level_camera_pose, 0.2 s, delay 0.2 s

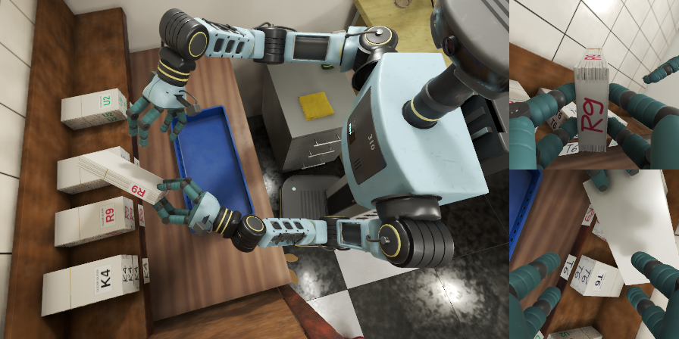R -232 471 259, -46 71 -53, -48 -71 -52, 62, tips 19 -38 131, 19 41 131, -19 39 131, -19 -41 131. L -212 511 130, -88 -27 39, 47 -44 76, 20, tips 18 16 130, 19 -20 131, -19 -20 131, -19 17 131. Base. Camera 857, 0 94 34, 100 0 0
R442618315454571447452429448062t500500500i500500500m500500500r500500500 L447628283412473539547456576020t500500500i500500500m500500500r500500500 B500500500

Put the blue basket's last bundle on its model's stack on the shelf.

R450635344438567460422445529037t500511500i500486500m500488500r500515500 L437630280403499523522528593006t501477489i500534481m500535480r500466481
